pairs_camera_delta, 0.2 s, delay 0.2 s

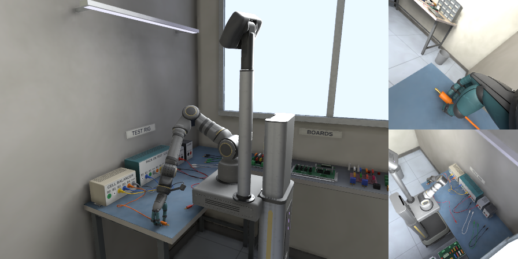R -139 392 1064, 12 98 18, -53 22 -82, 19, tips 12 23 105, 18 55 105, 3 54 104. Base. Camera 625, -2 -98 -22

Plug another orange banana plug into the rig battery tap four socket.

position x=+0 y=+3 z=+2 rotation rx=+0.3 ry=+0.2 rz=-0.3 grip=-12 thumb thumb_x=+0 thumb_y=+7 thumb_z=+0 index index_x=+0 index_y=-7 index_z=+0 middle middle_x=+0 middle_y=-4 middle_z=+1 | base forward=+0 left=+0 turn_left=+0.0
